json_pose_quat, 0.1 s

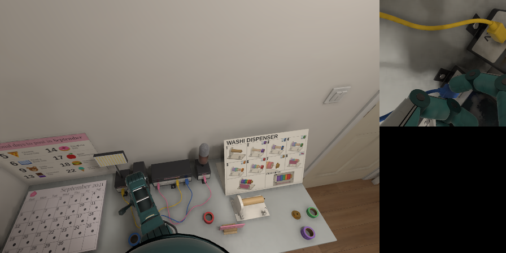R 513 150 32, 52 10 -85, 85 1 52, 26, tips 0 30 106, 16 9 137, -14 8 135. Base. Camera 108 -14 913, 67 -12 -74, -18 -98 0
{"arm": {"position": [0.513, 0.150, 0.032], "rotation": [0.160, 0.666, 0.693, 0.225], "gripper": 0.026, "thumb": [0.000, 0.030, 0.106], "index": [0.016, 0.009, 0.137], "middle": [-0.014, 0.008, 0.135]}, "base": [0.000, 0.000, 0.000]}

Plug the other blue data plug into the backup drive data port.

{"arm": {"position": [0.520, 0.150, 0.033], "rotation": [0.161, 0.666, 0.693, 0.226], "gripper": 0.011, "index": [0.000, 0.000, 0.124], "middle": [-0.002, 0.001, 0.126]}}
